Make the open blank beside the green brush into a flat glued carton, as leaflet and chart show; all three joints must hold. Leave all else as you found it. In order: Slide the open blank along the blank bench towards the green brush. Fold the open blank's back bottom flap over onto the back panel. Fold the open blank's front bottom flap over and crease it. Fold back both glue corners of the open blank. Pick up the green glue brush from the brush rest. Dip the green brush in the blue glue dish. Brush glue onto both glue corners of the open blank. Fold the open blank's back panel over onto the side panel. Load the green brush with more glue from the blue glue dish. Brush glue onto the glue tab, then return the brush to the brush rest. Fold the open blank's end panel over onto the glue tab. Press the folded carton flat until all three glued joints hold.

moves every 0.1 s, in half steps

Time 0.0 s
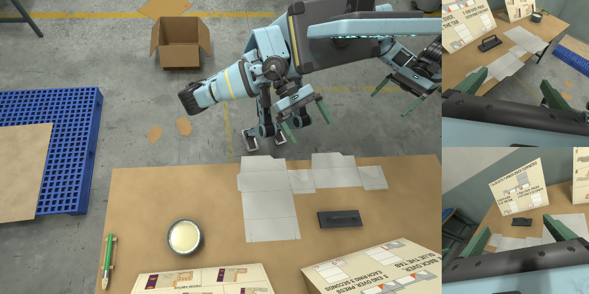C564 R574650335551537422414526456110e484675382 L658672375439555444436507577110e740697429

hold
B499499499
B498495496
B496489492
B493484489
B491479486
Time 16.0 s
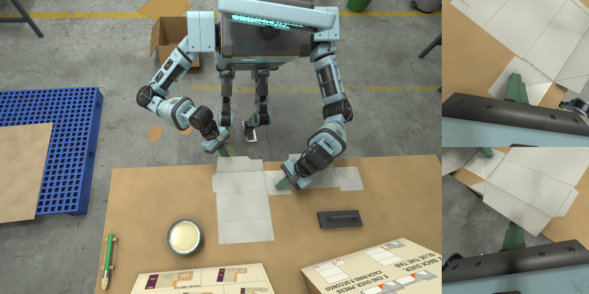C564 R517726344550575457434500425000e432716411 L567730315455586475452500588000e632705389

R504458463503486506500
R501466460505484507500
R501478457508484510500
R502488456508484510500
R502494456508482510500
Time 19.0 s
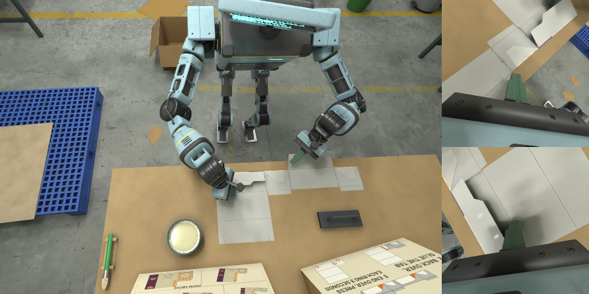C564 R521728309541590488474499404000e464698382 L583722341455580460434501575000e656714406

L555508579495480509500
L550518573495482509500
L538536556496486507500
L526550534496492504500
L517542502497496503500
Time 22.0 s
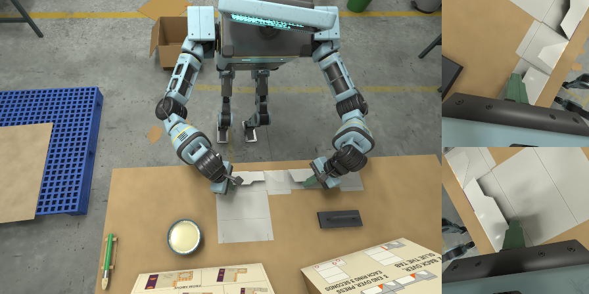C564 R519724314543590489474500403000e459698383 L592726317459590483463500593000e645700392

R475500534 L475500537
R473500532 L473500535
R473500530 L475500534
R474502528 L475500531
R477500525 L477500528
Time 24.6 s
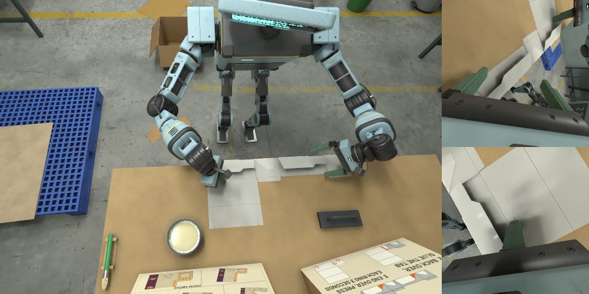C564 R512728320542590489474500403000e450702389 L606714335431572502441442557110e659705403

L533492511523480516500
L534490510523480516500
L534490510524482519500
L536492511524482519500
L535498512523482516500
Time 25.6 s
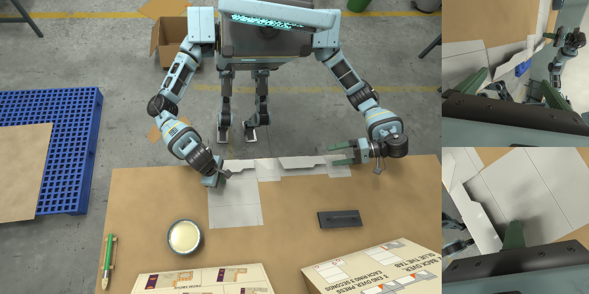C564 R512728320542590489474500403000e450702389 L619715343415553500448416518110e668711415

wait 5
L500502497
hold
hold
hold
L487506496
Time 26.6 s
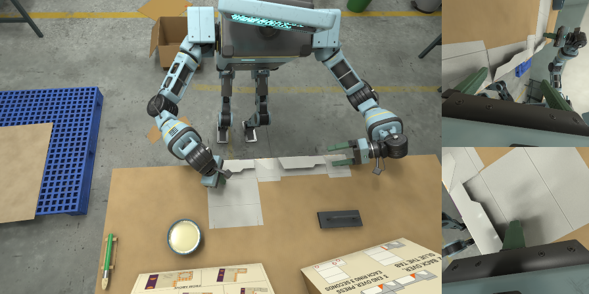C564 R512728320542590489474500403000e450702389 L619715342415553500448417518110e668711415

L474510496
L464508495
L463500496e483512492
L475490501
L486482506
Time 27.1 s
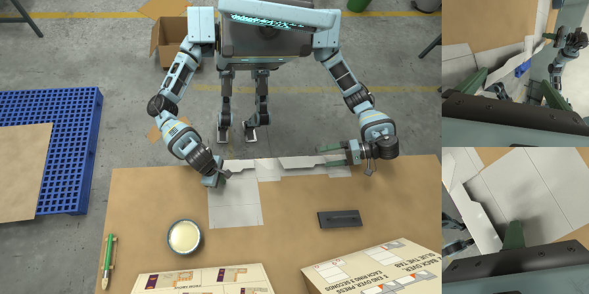C564 R512728320543590489474500403000e450702389 L611716342415553501448417518110e665713413

L491480513
L487482518
L483490519
L478496521
L474500520
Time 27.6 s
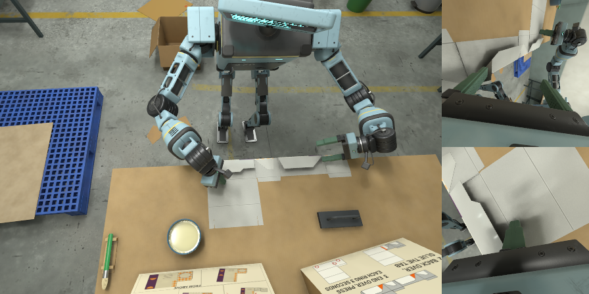C564 R512728320542590489474500403000e450702389 L607712347415553500448417518110e666714415

L470502518
L477512520
L488520522
L495516514
hold
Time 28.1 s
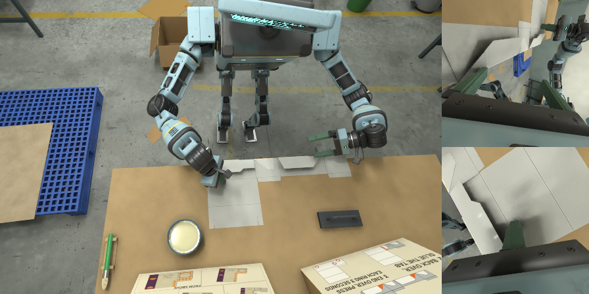C564 R512728320542590489474500403000e450702389 L602714352415553501448416518110e667717419

hold
hold
L502506480
L502510464
L501514469
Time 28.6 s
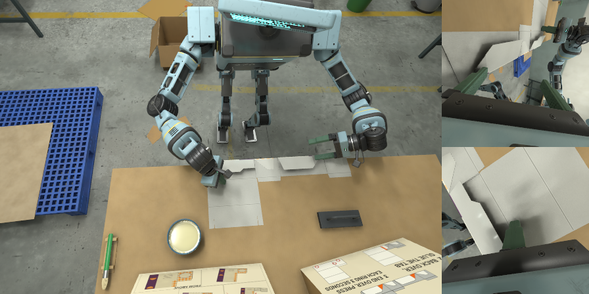C564 R512728320542590489474500403000e450702389 L602716348415553501448416518110e666717416

L499512480
L497486476
L489458468
L457458470
L425476478
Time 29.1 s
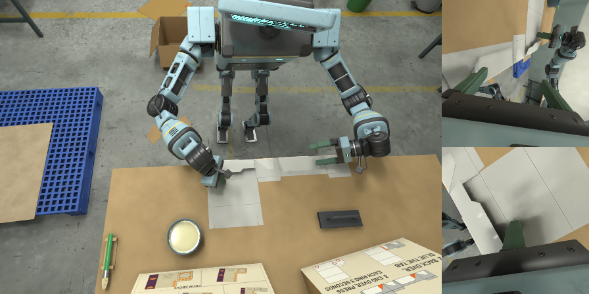C564 R512728320542590489474500403000e450702389 L600711342415553501448416518110e661713409

L403494485
L396502490
L395506491
L395506491e438510471
L393506490
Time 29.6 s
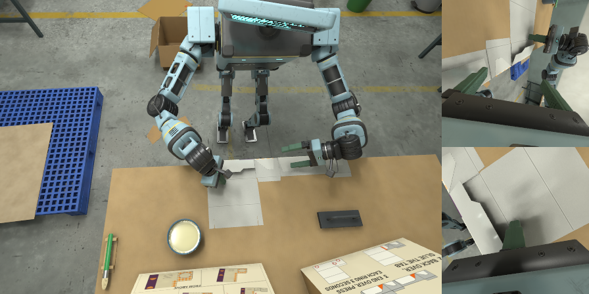C564 R512728320542590489474500403000e450702389 L570711338415553501448417518110e646714400

L395508491
L406512493
L418516493501498501500
L429524492
L437526495
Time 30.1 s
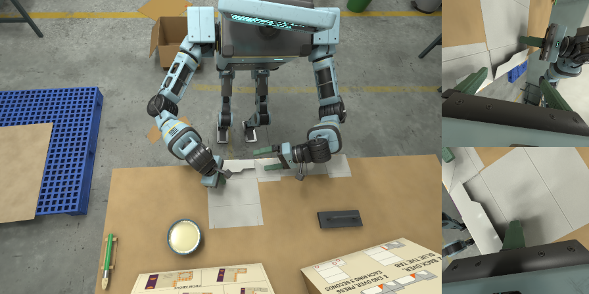C564 R512728320543590489474500403000e450702389 L545715336415553501448416518110e631715394

L449516497
L460504496
L473492500
L487482505
L489478512
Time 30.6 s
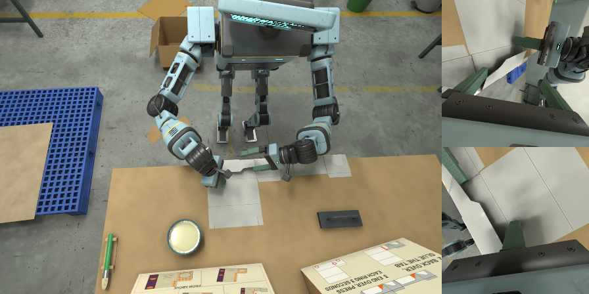C564 R512728320543590489474500403000e450702389 L535715336415553500448416518110e625714393

L487484518
L481490521
L478496521
L473498518
L470500518
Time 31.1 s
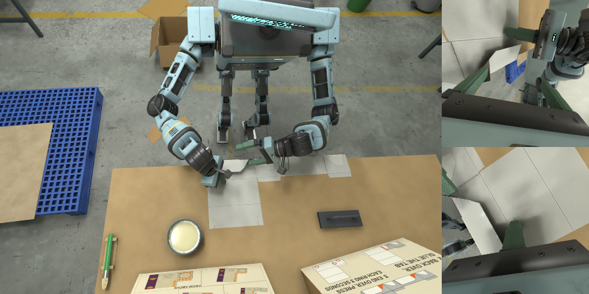C564 R512728320543590489474500403000e450702389 L530712341415552500448416518110e623715393

L477510520
L488520519
L496516513
L500508503501500499500
hold
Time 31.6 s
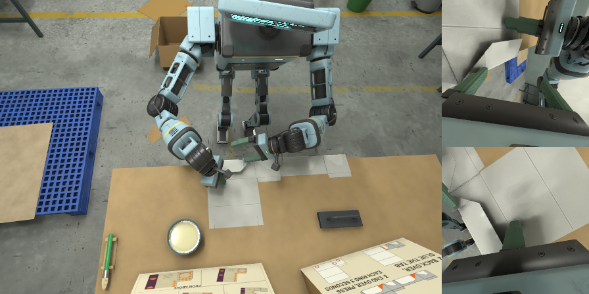C564 R512728320543590489474500403000e450702389 L526715345415553500448416518110e623717394

hold
L501504484
L501510469
L501514472
L501516484
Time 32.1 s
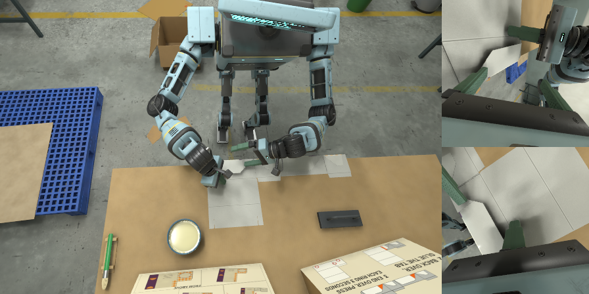C564 R512728320543590489474500403000e450702389 L527716341415553501448416517110e621716393

L501512493
hold
hold
R500484500 L501470499500500500460e495492493
R501460499 L508444497499498499460
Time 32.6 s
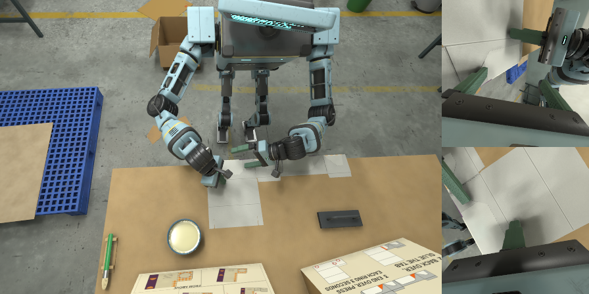C564 R512727320542590489474500403000e450702389 L527716340415553501448416517109e620716393

R501440499 L531444487497488492460
R500440500 L558464477496480483460
R500446500 L574484469495476479460
R500458500 L582496466495472476473
R500476500 L583500465495470476500
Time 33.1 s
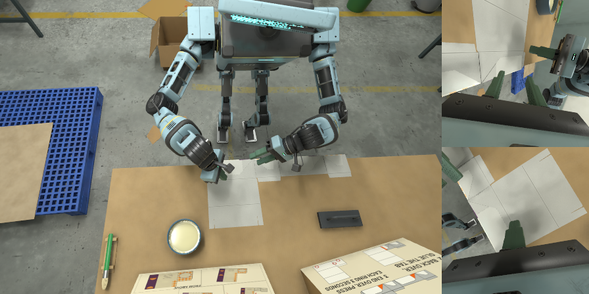C564 R512713320543590489474500403000e451695386 L542707333426565484434426509039e631708390

L583502468495472476500
L583502468495472476500
L583500468495472476500
L583500468495472476500
L585500469495472476500
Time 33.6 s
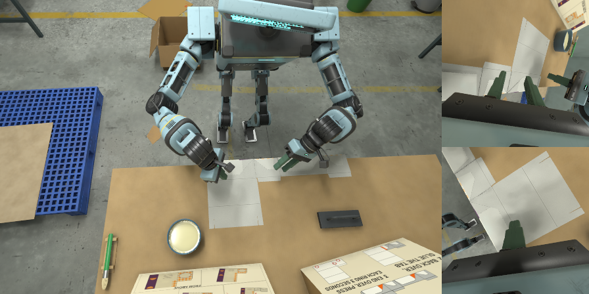C564 R512712320543590489474500403000e451695386 L566707325449577463418443493039e642701391

L585500469495472476500
L586498467495472476500
L586498470495472476500
L586498470495472476500
L586498470495472476500
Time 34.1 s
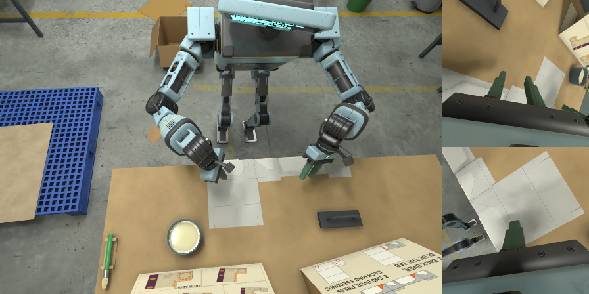C564 R512712320543590489474500403000e451695386 L587706317476583450412459475039e650695393

L586498470495472476500
L585496472495470476500
L585496472495472476500
L586496473495472476500
L586496473495472476500
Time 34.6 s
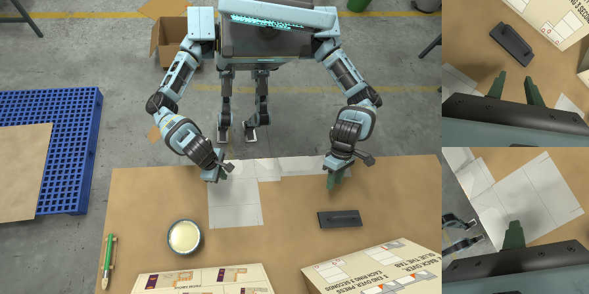C564 R512712320543590489474500403000e451695386 L614705309512582444416479450039e653690393

L585494472493472475500
L585496475495472476500
L585494475493472478500e503474497
L585494475493472478500e504460496
L585492475495472476500e498462496
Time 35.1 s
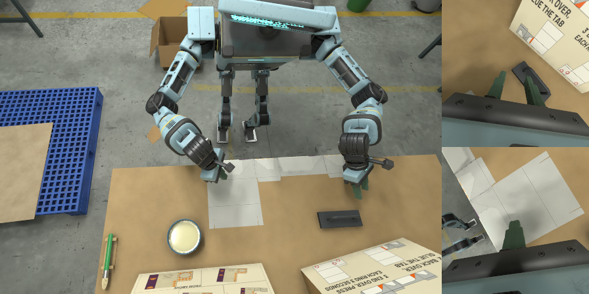C564 R512712320543590489474500403000e451694386 L638703302544572447429493430039e654683393

L582494478495472476500e491468492
L566494481493478481500e491470492
L547496486496484486500e491478495
L525496493498490493500e493486496
hold
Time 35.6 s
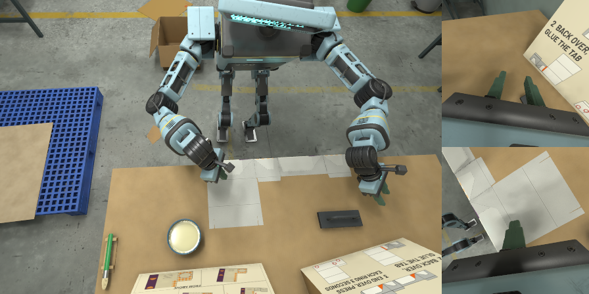C564 R512712320543590489474500403000e451695386 L654702298564562455442500418039e652676391

hold
hold
hold
B502498495
B505494485
B507489474
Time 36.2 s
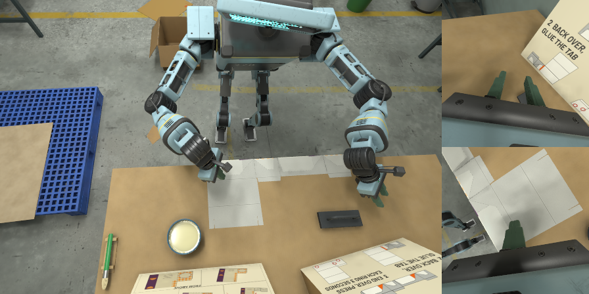C564 R508711320542590488473500404000e448695387 L650702295563562453441500419039e649676388

B510484464
B513480455
L499500499 B515477447
B517474439
B519471433
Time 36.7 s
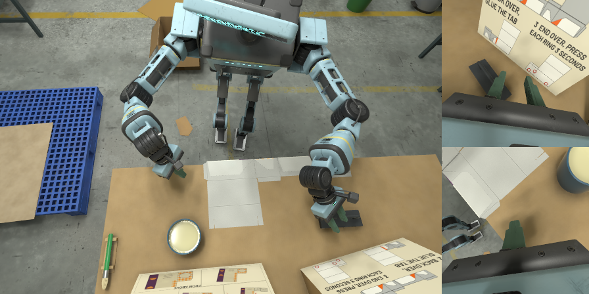C564 R468712322539590481456500410000e421695399 L603702272554562443427500431039e619676364

B520468428
B520466424
B521466422
B521466422
B521466423
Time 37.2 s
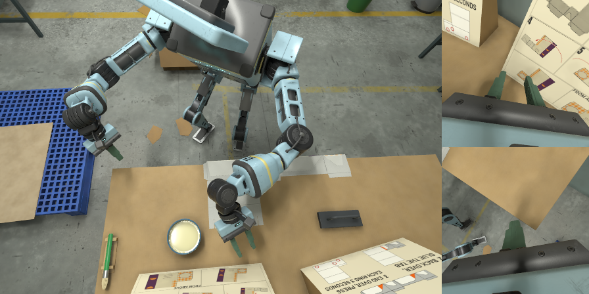C564 R412712339533590471434500425000e383695428 L529702255537562431412500452039e563676338

B521467424
B520468428
B518470433
B516474440
B515477447
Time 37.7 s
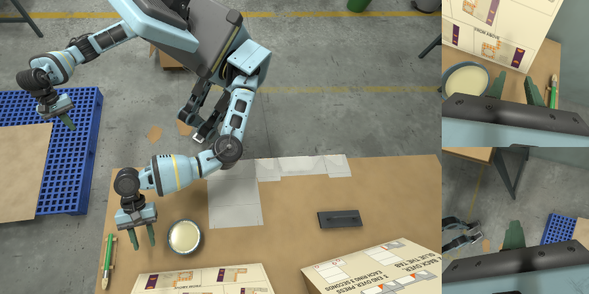C564 R356712374523590462415500447000e357695464 L444702260516562423402500480039e507676329

B513481455
B510485465
B507489475
B504494485
hold
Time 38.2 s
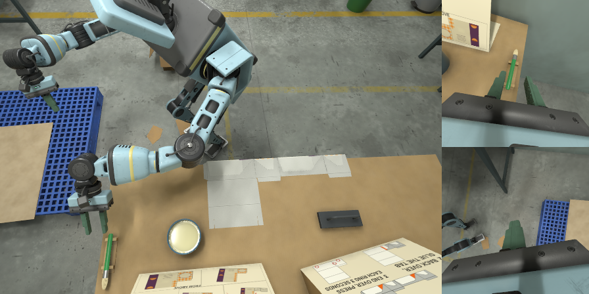C564 R337712393519590460409500458000e349695482 L410702270506562421400500492039e481676330

hold
hold
hold
hold
hold
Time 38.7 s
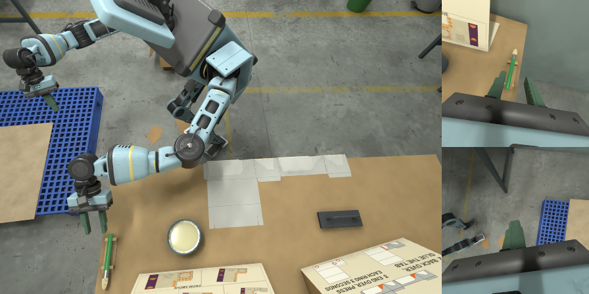C564 R338712393519590460409500458000e349695482 L410702269506562422400500492039e481676330

hold
L503524484
L507550469
L509564463500502500500
L509564463
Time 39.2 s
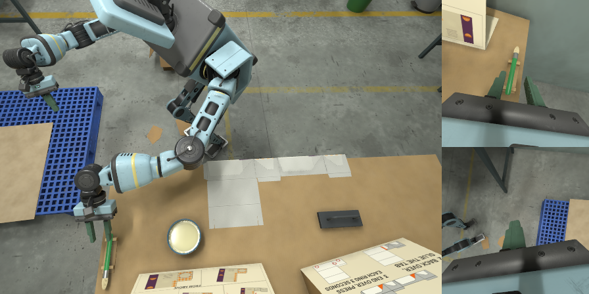C564 R337712393519590460409500458000e349695482 L412712263505562422400500493039e482680330

L508560464
L505556467500502500500
L503544473
L503532479
L501526482
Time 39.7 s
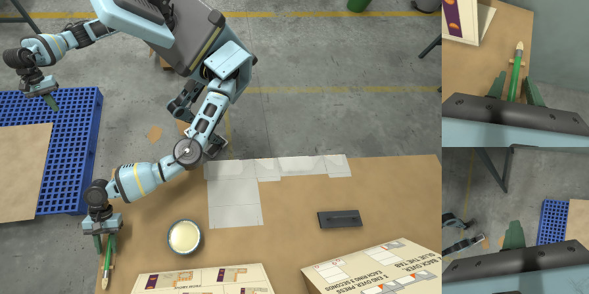C564 R337712393519590460409500458000e349695482 L414725255505562421400500494039e480686332

L501522484
L500512492e493496502
hold
L500498500
hold
hold
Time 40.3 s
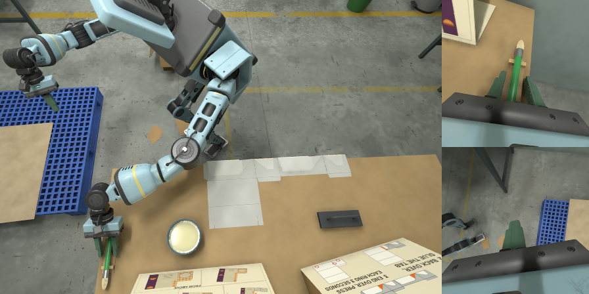C564 R337712393519590460409500458000e349695482 L414727253505562421400500494039e478686332

hold
hold
L501500501
hold
hold
hold
L501500499500500500461
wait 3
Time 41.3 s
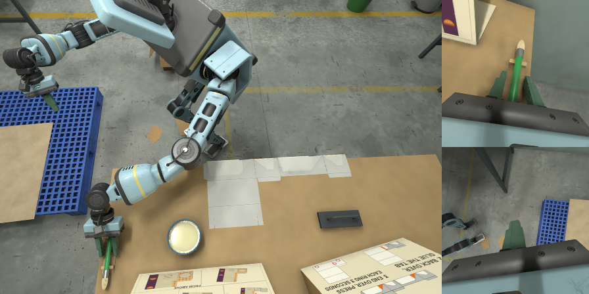C564 R337712393519590460409500458000e349695482 L414727253505562421400500494029e479686332

hold
hold
hold
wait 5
L500488500
L500466500
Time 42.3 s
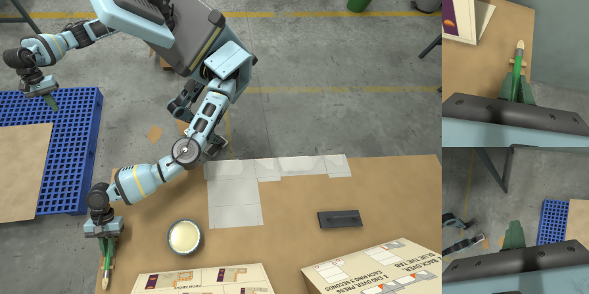C564 R337712393519590460409500458000e349695482 L414726253505562421400500494014e479685332

L499450501
L497444506
L490448523504504498500
L478456551510508498500
L468468574513512498500
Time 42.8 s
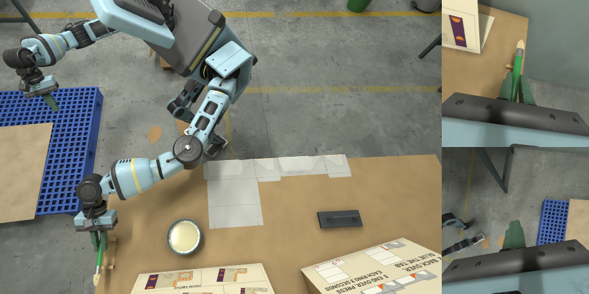C564 R337712393519590460409500458000e349695482 L411713259503564424400501497014e481679331

L463476585515512498500
L462482590518512498500
L459482593518514498500
L461482591518514498500
L461482591517514496500
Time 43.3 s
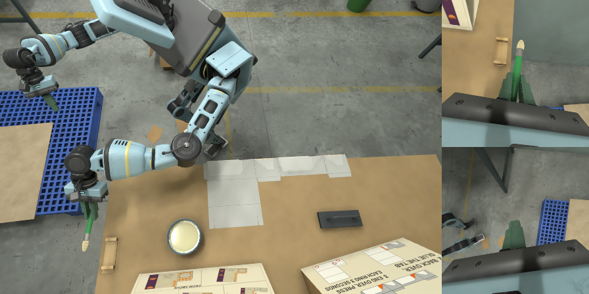C564 R337712393519590460409500458000e349695482 L400707283495576435400502510014e478676332

L461482591517514496500
L461482594518514498500
L462482592517514499500
L463482591517514499500
L466484580515512498500
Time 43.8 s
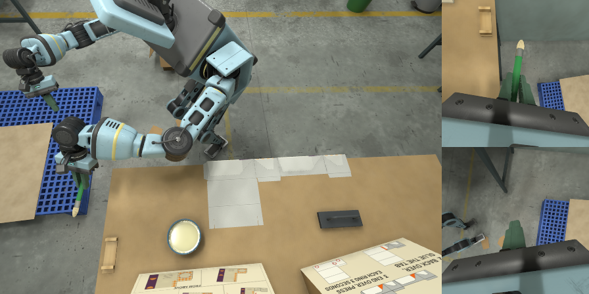C564 R338712393519590460409500458000e349695482 L389702309488585449403501523014e470674336

L473488562513508498500
L485492538507506498500
L495496514503502500500
hold
L500502500
